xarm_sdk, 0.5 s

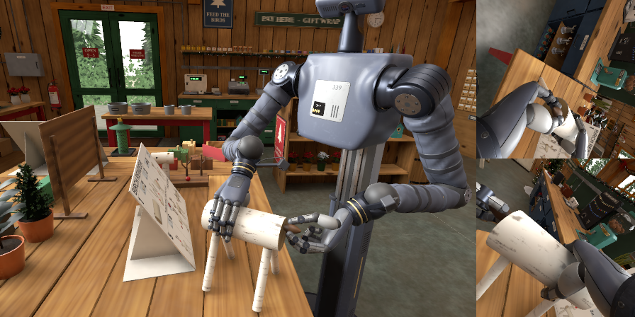R 488 47 159, 15 7 -99, 82 55 16, 70, tips 16 2 125, 19 93 126, 4 81 126, -12 85 122, -28 97 106. L 410 173 201, 74 -67 9, -39 -32 86, 14, tips 14 -31 124, 21 -59 125, 7 -62 125, -10 -43 55, -22 -42 51. Base. Camera 832 552 562, -54 -77 -33, -82 56 2
right.set_servo_cartesian([487.6, 47.1, 159.4, 170.5, 1.5, 123.7])
right.set_gripper_position(624)
right.move_thumb(16.3, 1.7, 125.0)
right.move_index(18.5, 93.4, 126.4)
right.move_middle(4.4, 81.0, 125.7)
right.move_ring(-12.4, 85.1, 121.8)
right.move_little(-28.2, 96.9, 106.2)
left.set_servo_cartesian([409.9, 172.8, 201.4, 84.2, -29.6, 50.5])
left.set_gripper_position(124)
left.move_thumb(14.1, -31.5, 124.2)
left.move_index(21.1, -59.0, 125.1)
left.move_middle(6.8, -61.8, 125.0)
left.move_ring(-10.1, -43.3, 55.4)
left.move_little(-22.1, -42.0, 50.6)
base.move(0.0, 0.0, 0.0)

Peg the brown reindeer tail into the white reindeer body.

right.set_servo_cartesian([484.3, 53.5, 157.2, 170.8, 3.4, 123.6])
right.set_gripper_position(486)
right.move_thumb(16.4, 43.9, 121.9)
right.move_index(19.7, 74.9, 128.2)
right.move_middle(4.6, 69.9, 122.6)
right.move_ring(-12.4, 84.5, 121.8)
right.move_little(-27.7, 93.8, 107.2)
left.set_servo_cartesian([417.8, 161.2, 201.8, 84.2, -29.7, 50.1])
left.set_gripper_position(1)
left.move_thumb(20.5, -72.6, 102.2)
left.move_index(19.4, -37.1, 115.1)
left.move_middle(5.2, -43.3, 115.5)
left.move_ring(-10.3, -43.5, 55.2)
left.move_little(-21.7, -42.0, 50.6)
base.move(0.1, 0.0, 0.0)
